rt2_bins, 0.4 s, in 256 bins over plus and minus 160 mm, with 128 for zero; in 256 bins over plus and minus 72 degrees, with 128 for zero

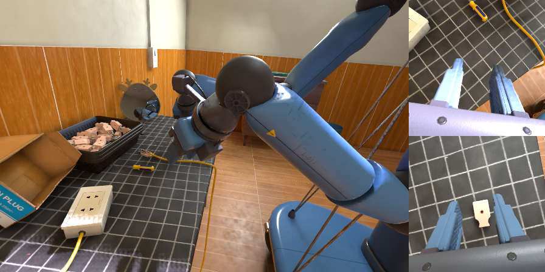R 602 -204 585, 0 -50 -87, -100 0 -1, 42. L 545 146 666, 48 -43 -76, -67 -74 0, 36. Camera 450 513 879, 12 -91 -40, -99 -16 7

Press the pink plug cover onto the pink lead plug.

0 128 128 123 128 128 128 140 128 128 128 128 128 128 157
